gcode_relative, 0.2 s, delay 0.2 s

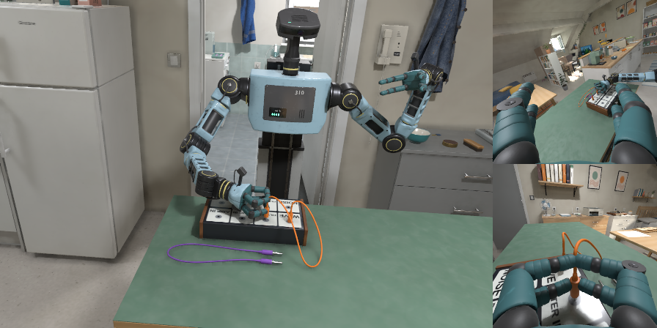R 597 -60 972, 35 93 -11, 94 -35 3, 0, tips 19 -4 107, 19 6 107, -19 11 108, -19 -11 108. L 311 348 1291, 72 -69 -7, -68 -67 -29, 112, tips 19 66 131, 19 -66 131, -19 -66 131, -19 66 131. Base. Camera 1549 -122 1534, -91 -2 -41, -4 100 5

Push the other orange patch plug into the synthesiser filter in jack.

T1 G91 G1 X0.0 Y0.0 Z-6.3
